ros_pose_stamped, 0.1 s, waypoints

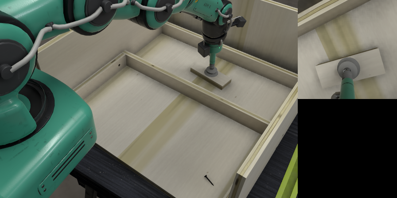R 694 -93 26, 22 1 -98, -46 -88 -11, 40. Camera -93 -325 737, 59 36 -72, 50 -86 -1
pose: {position: {x: 0.6939, y: -0.0930, z: 0.0265}, orientation: {x: -0.964, y: 0.241, z: -0.106, w: 0.029}}
gripper: {position: 0.0400}

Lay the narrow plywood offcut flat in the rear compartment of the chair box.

pose: {position: {x: 0.6906, y: -0.0924, z: 0.0302}, orientation: {x: -0.964, y: 0.241, z: -0.110, w: 0.029}}
